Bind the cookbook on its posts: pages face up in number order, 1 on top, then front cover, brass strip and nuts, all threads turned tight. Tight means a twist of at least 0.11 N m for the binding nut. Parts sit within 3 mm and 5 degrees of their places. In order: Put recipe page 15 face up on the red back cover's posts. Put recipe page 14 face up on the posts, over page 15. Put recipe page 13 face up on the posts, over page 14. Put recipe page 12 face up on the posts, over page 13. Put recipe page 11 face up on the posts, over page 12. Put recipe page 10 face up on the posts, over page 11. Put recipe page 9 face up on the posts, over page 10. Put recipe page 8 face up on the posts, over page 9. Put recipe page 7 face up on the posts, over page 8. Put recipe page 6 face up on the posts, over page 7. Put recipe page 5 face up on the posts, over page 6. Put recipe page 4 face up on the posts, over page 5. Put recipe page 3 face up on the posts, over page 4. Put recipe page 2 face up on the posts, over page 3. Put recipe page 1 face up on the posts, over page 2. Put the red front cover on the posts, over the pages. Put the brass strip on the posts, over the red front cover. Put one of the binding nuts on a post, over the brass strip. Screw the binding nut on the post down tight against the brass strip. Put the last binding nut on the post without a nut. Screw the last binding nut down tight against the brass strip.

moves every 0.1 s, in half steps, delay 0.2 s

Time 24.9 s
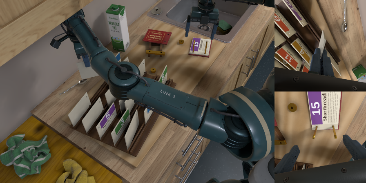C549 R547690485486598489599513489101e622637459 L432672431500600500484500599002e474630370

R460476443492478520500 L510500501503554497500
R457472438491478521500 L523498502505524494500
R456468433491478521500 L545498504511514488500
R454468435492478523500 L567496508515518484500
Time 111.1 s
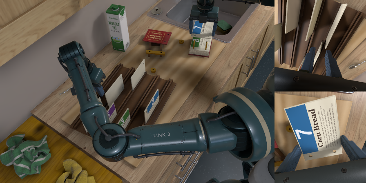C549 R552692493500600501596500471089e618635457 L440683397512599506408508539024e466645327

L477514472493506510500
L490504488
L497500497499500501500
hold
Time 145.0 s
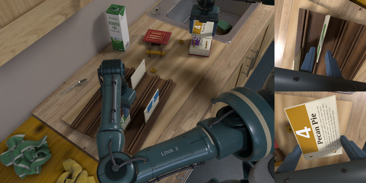C549 R552693493499600501596501470089e619634457 L465690383500600500411500546019e471642309

R498514493 L500530500
R499514499 L500520500500500500482
R500516500 L500510500
R500516500 L500504500
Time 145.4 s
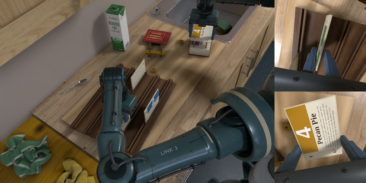C549 R551696491499600499596501470089e619635458 L465696383500600500411500546018e471642309

R501514501
R500510500
R500506500
hold
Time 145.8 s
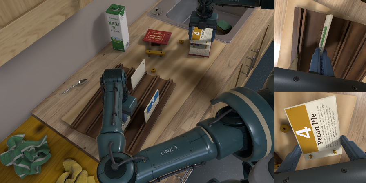C549 R551699491499600499596501470089e619637458 L465697383500600500411500546002e471642309

hold
hold
R499510501 L500490500
R500518500 L500476500
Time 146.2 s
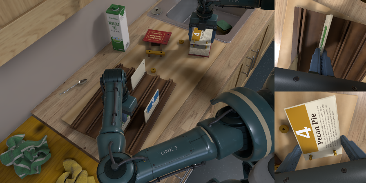C549 R551700491499600499596501470089e619638458 L465697383500600500411500546002e471642309

R500522500 L500456500
R500520500501500501512 L500442500
R500512500 L500450500
R500506500 L500466500
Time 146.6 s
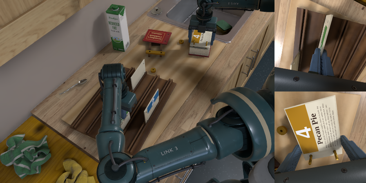C549 R551704491499600499596501470090e619639458 L465690383500600500411500546002e471642309

L500484500
hold
hold
R498486493500500503500 L500488500
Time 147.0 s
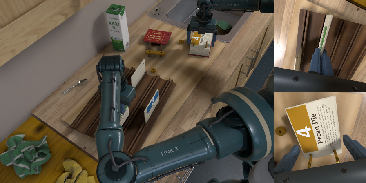C549 R551705491498600500596501470101e619640458 L465684383500600500411500546002e470642310

R497470486500498506500 L501474501
R494448475502496510500 L510456512500498497500
R489432459502496516500 L523444528498496493500
R484428447502494521500 L538454547498494487500
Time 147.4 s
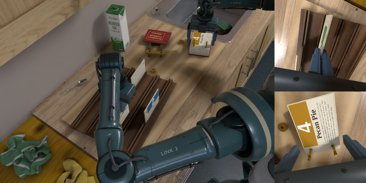C549 R550699488494600500596506472101e623636459 L466679385501600500411501545002e470642312

R484434438504494525500 L551470565498492484500
R481440433504492528500 L562484577496490477500
R480446431504492531500 L568492583496486472500
R481448433505492530500 L568496583495484470500e497498585
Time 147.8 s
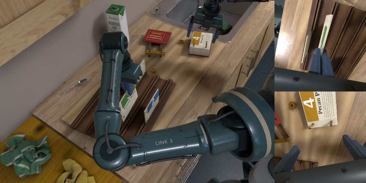C549 R547685476478598502595522476101e631631461 L474671396511599499409511541002e467644324

R482448431505492530500 L569496584493484469500e502492579
R481448433505492530500 L568494583492484468500e508500582
R481448433506492528500 L568494583492486468500
R480448431506492528500 L568494583492486468500
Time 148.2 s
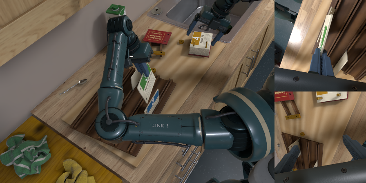C549 R543673461456590504588544483101e641627461 L490670414534594497410534529002e466645344

R480448431506494528500 L569494584491486466500
R476460438506494525500e501484496 L568494583491486469500
R469476449505494521500e489490498 L566492582491488475500
R461496463502496516500e473500499 L559492575492490479500
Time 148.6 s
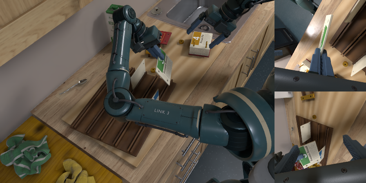C549 R538661444436577506576564491101e645623461 L507669435559581495421559514002e472648367

R455516477502498510500 L549494565494492483500
R456530489502498507500 L535498547495496487500
R463532498 L521498528498498493500
R473526502 L509498511
